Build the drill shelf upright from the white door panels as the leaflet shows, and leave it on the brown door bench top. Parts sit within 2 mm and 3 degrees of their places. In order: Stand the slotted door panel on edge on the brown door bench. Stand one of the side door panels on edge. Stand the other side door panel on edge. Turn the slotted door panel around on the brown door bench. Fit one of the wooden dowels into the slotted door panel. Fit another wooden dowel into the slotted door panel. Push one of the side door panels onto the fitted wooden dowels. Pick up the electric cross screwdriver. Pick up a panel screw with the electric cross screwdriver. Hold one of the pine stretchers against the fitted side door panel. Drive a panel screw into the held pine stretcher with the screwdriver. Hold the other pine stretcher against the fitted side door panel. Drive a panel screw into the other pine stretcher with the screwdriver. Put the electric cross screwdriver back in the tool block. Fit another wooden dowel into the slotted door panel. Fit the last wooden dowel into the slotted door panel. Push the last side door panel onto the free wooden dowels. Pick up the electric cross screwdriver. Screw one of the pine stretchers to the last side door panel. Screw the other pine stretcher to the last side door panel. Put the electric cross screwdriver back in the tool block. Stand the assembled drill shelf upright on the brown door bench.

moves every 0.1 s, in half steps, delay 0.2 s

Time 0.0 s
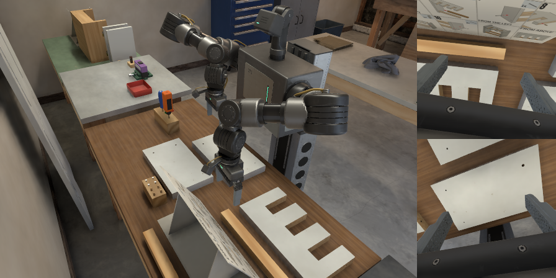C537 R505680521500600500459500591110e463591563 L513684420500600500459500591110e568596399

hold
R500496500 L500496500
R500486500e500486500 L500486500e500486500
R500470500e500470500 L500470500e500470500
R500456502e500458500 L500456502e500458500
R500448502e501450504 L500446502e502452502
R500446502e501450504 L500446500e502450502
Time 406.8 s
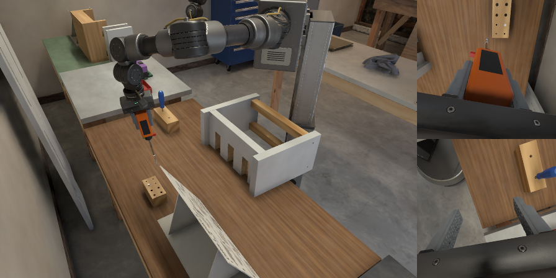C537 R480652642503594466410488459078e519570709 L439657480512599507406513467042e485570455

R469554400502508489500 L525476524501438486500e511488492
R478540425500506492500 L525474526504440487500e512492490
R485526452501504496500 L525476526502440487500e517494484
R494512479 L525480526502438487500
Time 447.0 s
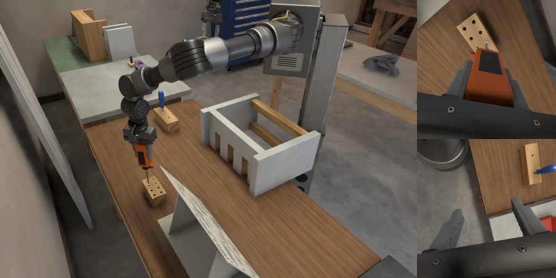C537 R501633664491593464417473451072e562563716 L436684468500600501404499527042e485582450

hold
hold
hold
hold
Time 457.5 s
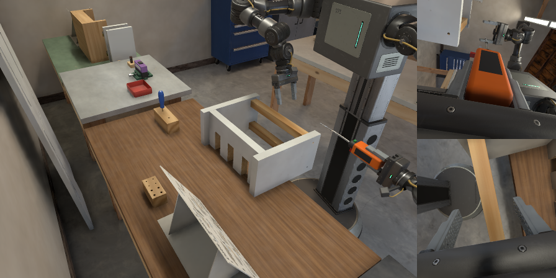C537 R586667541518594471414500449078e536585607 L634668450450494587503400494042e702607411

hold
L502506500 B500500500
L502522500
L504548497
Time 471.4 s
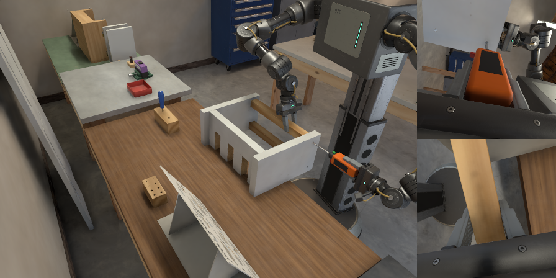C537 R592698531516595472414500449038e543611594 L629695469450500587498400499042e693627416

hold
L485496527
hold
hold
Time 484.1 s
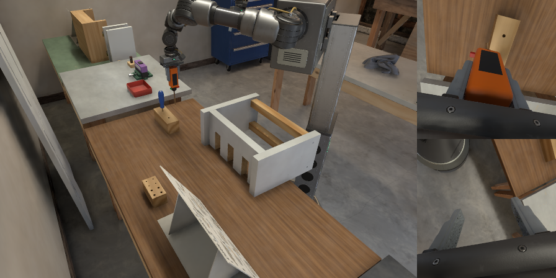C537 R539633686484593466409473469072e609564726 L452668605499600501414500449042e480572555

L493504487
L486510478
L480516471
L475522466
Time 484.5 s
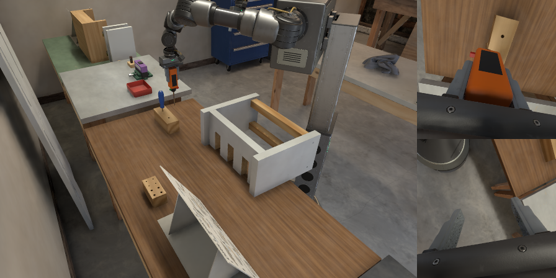C537 R539633686484593466409473469072e609564726 L451669604499600501414500449042e479572554

L473526462e489532474
L475528466e490530478
L481528473
L489524484
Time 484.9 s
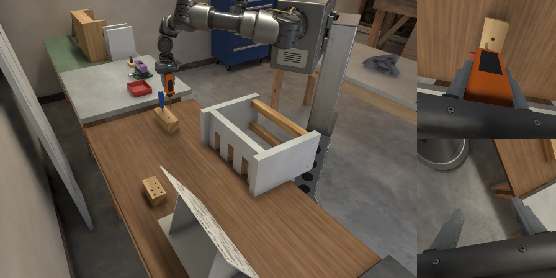C537 R539633686484593466409473469072e609564726 L446675597499600501414500449042e478576550

L494522491
L500514498
L500510500
hold
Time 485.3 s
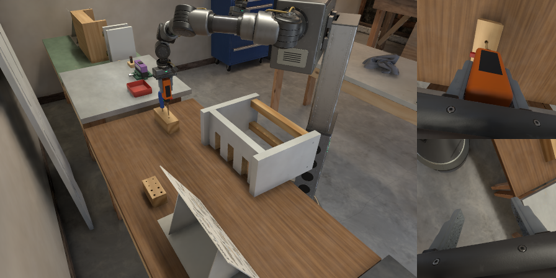C537 R539633686484593466409473469072e609563726 L443680594499600501414500449042e477581548

hold
hold
L502500500
L502504500
L502510500
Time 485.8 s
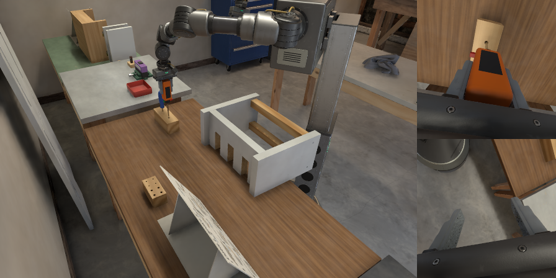C537 R539633686484593466409473469072e609563726 L443681594499600501414500449042e477582549

L502512500
L502512498
L502508498
L500504500
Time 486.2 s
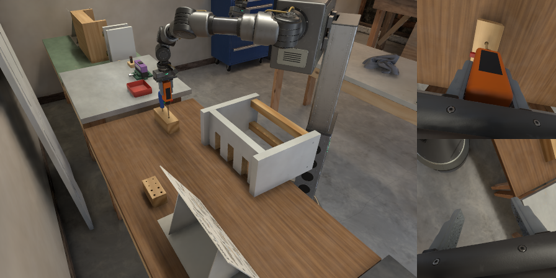C537 R539633686484593466409473469072e609563726 L444683594499600501414500449042e477583549

hold
hold
hold
hold
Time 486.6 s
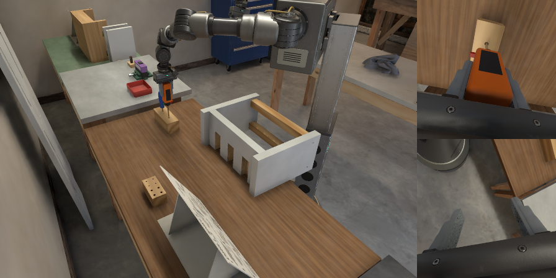C537 R539633686484593466409473469072e609563726 L444685594499600502414500449042e477585549

L502496498
L501496496
hold
hold
L502498498
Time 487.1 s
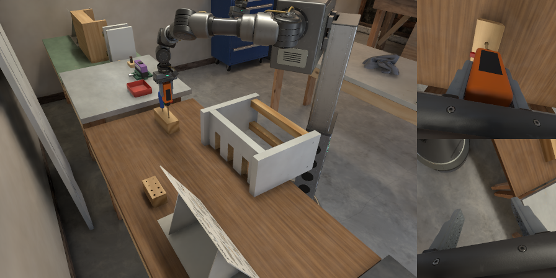C537 R539633686484593466409473469072e609563726 L444685594499600502414500449042e477584549

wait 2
L502504498
L502514498
L502528498
L502536500e507542507
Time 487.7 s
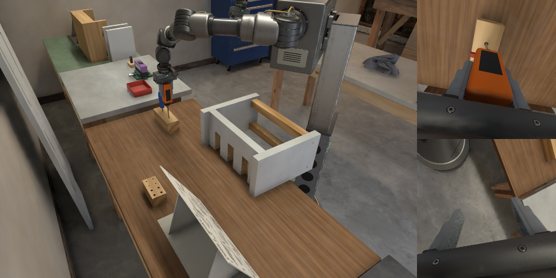C537 R539633686484593466409473469072e609563726 L443685594499600502414500449042e477585549

L502542500e508546511
L502542498
L500534498
L502522500
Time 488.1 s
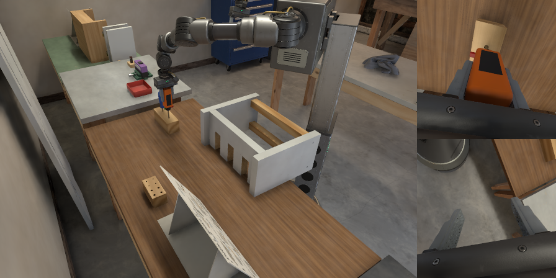C537 R539633686484593466409473469072e609564726 L443693594499600502414500449042e478592549

L502512500
L502508498498500500506
hold
L502500498500500500535
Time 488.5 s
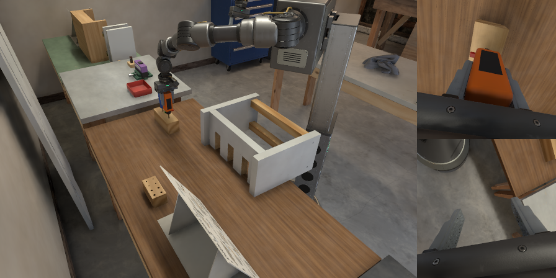C537 R539633686484593466409473469072e609564726 L443698594499600502414500449042e479596552

hold
hold
hold
hold
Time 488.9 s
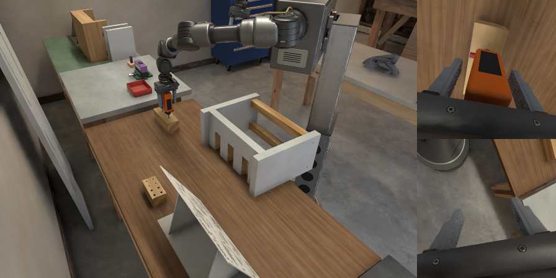C537 R539633686484593466409473469072e609564726 L444698594499600502414500449077e479597551

hold
hold
hold
R495510497498506498500 L500484500
R491526496493514495500 L500466500
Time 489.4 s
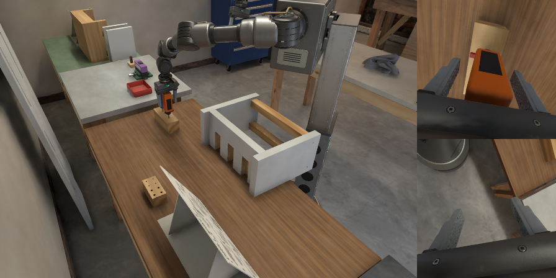C537 R539633686484593466409473469072e609564726 L444698594499600502414500449077e479597552

R482548493486524490500 L500440498
R476566492481534487500 L502420498500498498500
R468582490479542486500 L506410499499494496500
R463592487477546484503 L512416500501486494500
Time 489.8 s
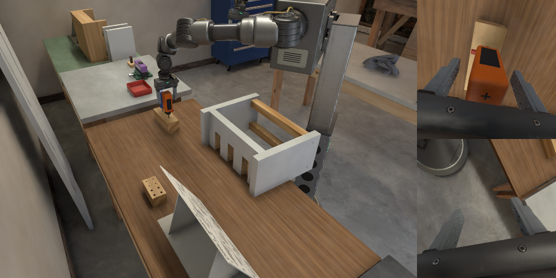C537 R537638685484592463406475479072e608567727 L444692594499600502414500449077e478592550

R461598487474550482500 L521436502500474490500
R461596487474550482500e477566494 L527460503501462484500
R463590489477546484500e478564494 L536482505500452480500
R468578490479542488500e483558495 L538496505500446478500
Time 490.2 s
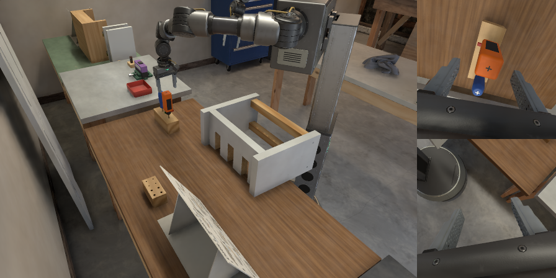C537 R530656683481587454402485512074e602580727 L446676594502600502420503441077e476581545

R476558492484532491500 L540502507500444478500
R485538495491522494500 L540500507500442478500
R493518497496510499500 L542500506502442477500
R498504498498504500500 L542500506502442477500
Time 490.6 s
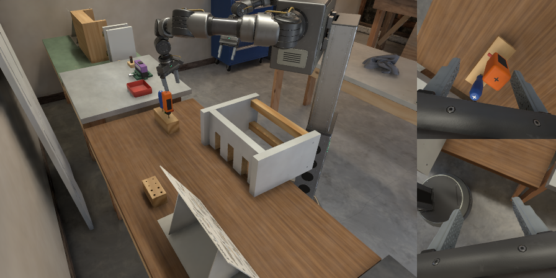C537 R523672681476581447409499541075e599591726 L453674595515599505447513416077e475583544

L540502507502444479500
L538500509502444479500
R500500500 L536500509502444477500
L539500511502442477500
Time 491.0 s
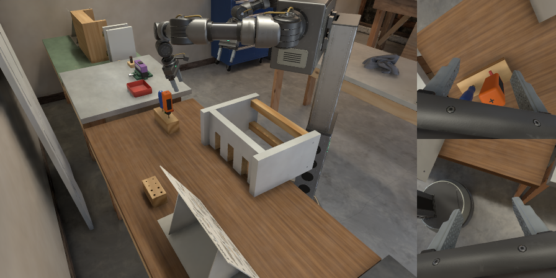C537 R522674681474580447411501545075e598593725 L460674596525596513481518403077e474589537

L536500509500442478500
L536498509502444477497
L534498510502444477500e504534446
L536500509502442477500
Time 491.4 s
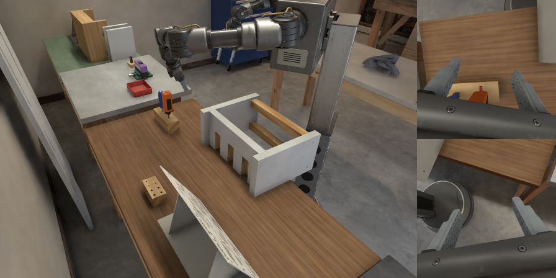C537 R522674681474580447411501545075e598593725 L469674599532591527529518406077e473596527

L536500509502442477500
L534500510502444477500
L530500509502448479500
L526500509501452482500
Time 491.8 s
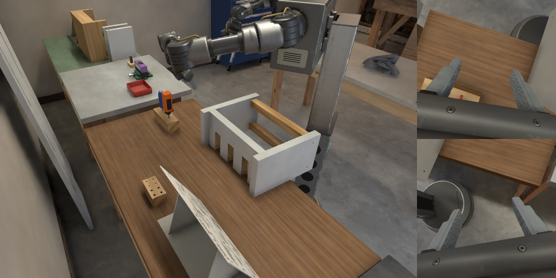C537 R522674681474580447411501545075e598593725 L476674600532586540565511425074e474604516

L522500506501464486500
L515500503500476492500
L507500503501488496500
L502498502
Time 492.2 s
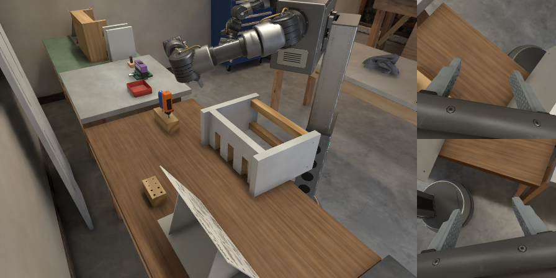C537 R522674681474580447411501545075e598593725 L481674602528582550587501450074e477611508

hold
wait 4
L500502500
hold
hold
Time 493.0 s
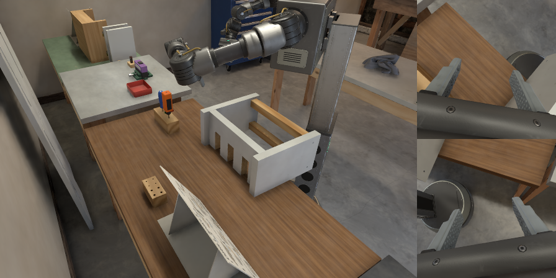C537 R522674681474581447411501545075e598593725 L482673602526581552589500455074e477612507

L500500500
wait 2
B499500502
B498500509
B496500518
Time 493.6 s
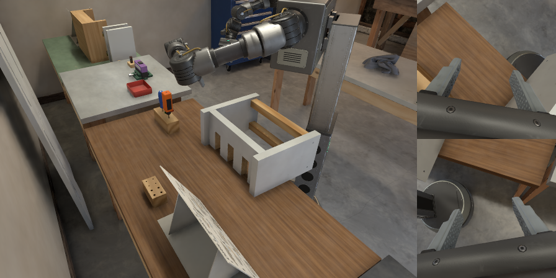C537 R522674681474581447411501545075e598593725 L482674602527581552589500455074e477612507

B493500528
R499498496 B490500537
B489500545
R499498496 L501498496 B487499553
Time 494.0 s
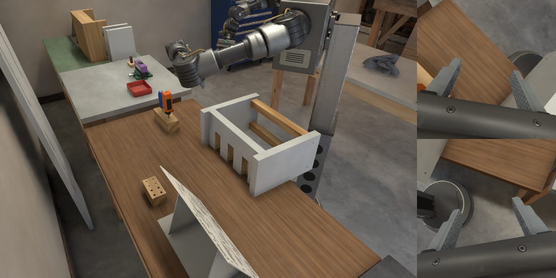C537 R518674676477580445409501540075e592593724 L482674595524581553591500459074e482612499

B485499560
B483499564
L502500498 B482499570
B481499574
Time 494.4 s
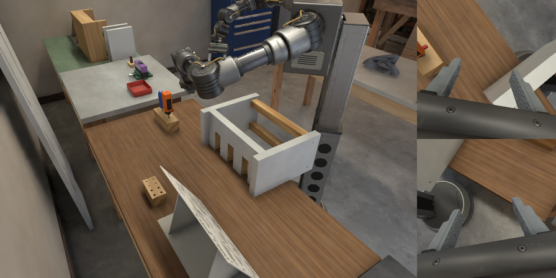C537 R509674660484580443404501527075e573593716 L484674575516581556596500472074e500612477

R502498498 B481499577
B480498579
B480498580
B480498579
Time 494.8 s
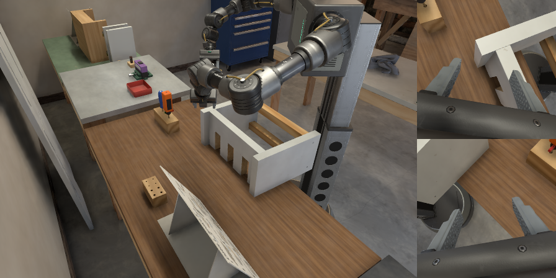C537 R498674628499581441400501503075e548593701 L495674540502581559600500497074e532612451

L502498500 B481498575
B481499572
B482499569
B484499564
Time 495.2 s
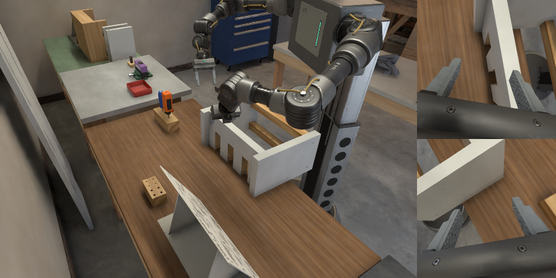C537 R496674595513581442402501479075e526593678 L514674509488581557598500521074e571612432

B485499560
B487499553
R500500502 L498500502 B489499545
B491499535
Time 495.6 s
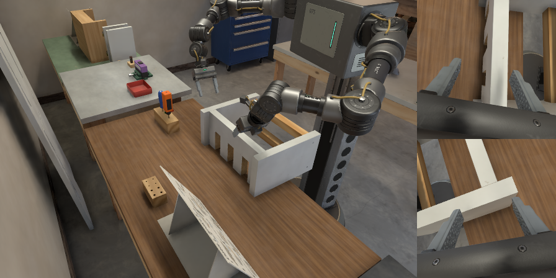C537 R500674570524581446409501460075e513593657 L535674489477581554592500540074e606612424

R499502504 B493499526
B496500517
R497502505 L496500503 B498500508
hold
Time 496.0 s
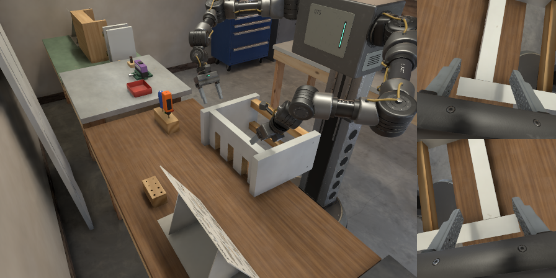C537 R504674555530581449414501449075e508593643 L548674479470581551586500550074e626612423

hold
hold
R502498500
hold
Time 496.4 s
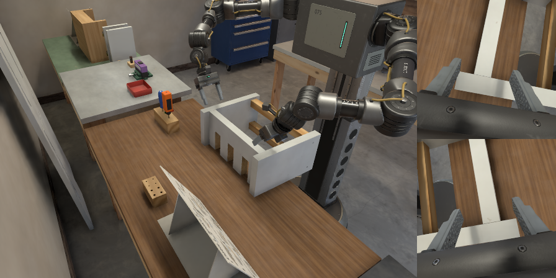C537 R505674554531581450414501448075e507593642 L550674478470581550586500551074e628612423

hold
hold
R498500509
R497500515
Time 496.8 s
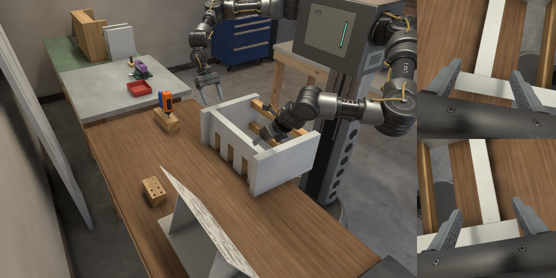C537 R505674554531581450414501448075e507593642 L550674478470581550586500551074e628612423

R496500513500502500500
hold
hold
hold
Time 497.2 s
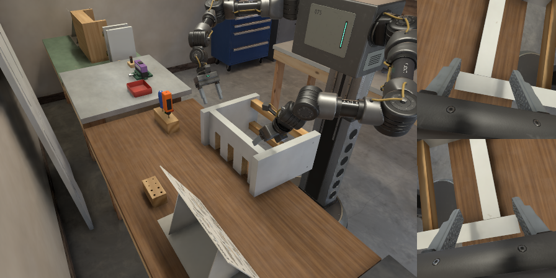C537 R504674556531580449414501449075e508593644 L550674478470581550586500551074e628612423

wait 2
R502500500
hold
R502500498
hold
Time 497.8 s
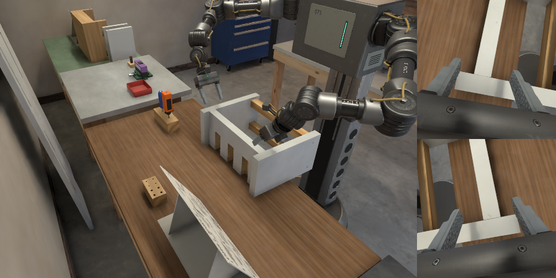C537 R504674556531581449414501449075e508593644 L550674478470581550586500551074e628612423

hold
hold
R505510495 L496510509
R510524486 L490524520
R517546472500500502500 L480546534
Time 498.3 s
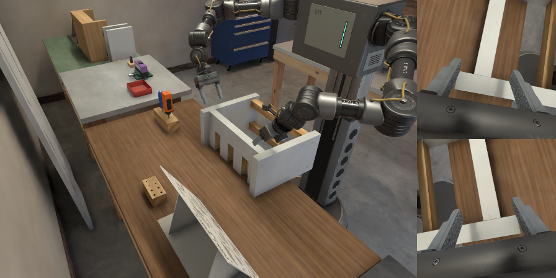C537 R504674555531581449414501449075e508593644 L550674478470581550586500552074e628612423

R522564463 L472562544500502500500
R526576456 L469574551
R526576454 L469578551
R525564461 L474568544
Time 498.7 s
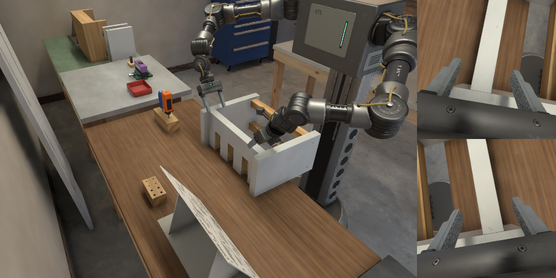C537 R508684550530581450414500449075e507598639 L545684485471581551586500551074e624617428

R521548470 L480552532
R513530481 L488534521
R508518490 L494518511
R503506495 L499508506
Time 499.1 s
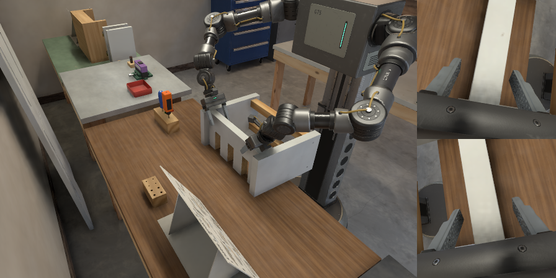C537 R512696542530581449414500449075e508608630 L540696494471581551586500551074e617625436

hold
L500500500
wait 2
R500500500500500500460 L500500500500500500460
R500500500500500500460 L500500500500500500460
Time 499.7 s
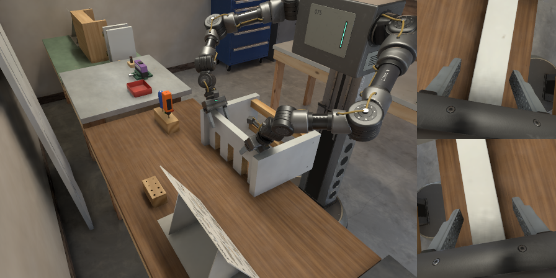C537 R513698541530581449414500449075e508609628 L540698495470581551586500551074e616627438

R500500500500500500460 L500500500500500500460
R502500500500500500460 L500500500500500500460
R502500500500500500460 L500500500500500500460
R500500500500500500464 L500498500500500500465
